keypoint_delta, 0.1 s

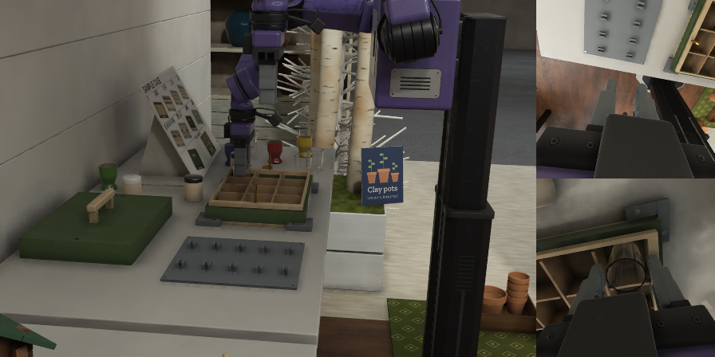R -58 474 1731, 0 100 1, 12 0 99, 57. L 3 215 1287, 0 100 0, 10 0 99, 25. Base. Camera 533, 0 28 96, 100 -2 0

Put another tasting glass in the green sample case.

R505466514 L484528510499499507483500501 B500500500
